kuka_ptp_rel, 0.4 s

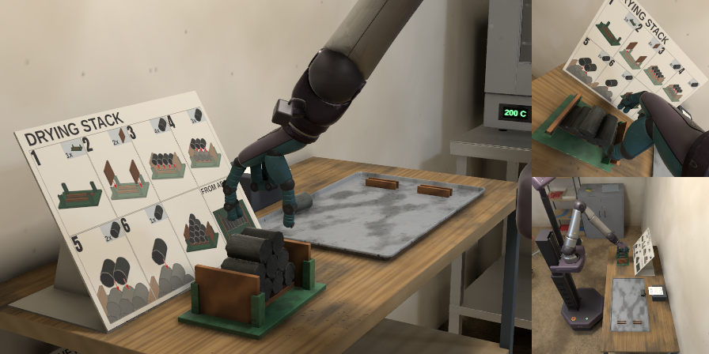R joints -53 35 -30 116 109 -1 -78, 499 191 133, -1 0 -100, 100 2 -1, 74, tips 15 2 124, 24 91 126, 6 91 125, -10 41 65, -22 39 59. Torso joints 761. Base. Camera -154 1231 502, 51 -82 -25, -85 -53 -1

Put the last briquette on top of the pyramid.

PTP_REL {A1 7.26, A2 1.55, A3 0.91, A4 -2.19, A5 7.15, A6 -5.84, A7 0.01}
GRIP(74.1)
SET_ring({ring_x 0.0, ring_y 0.0, ring_z 1.0})
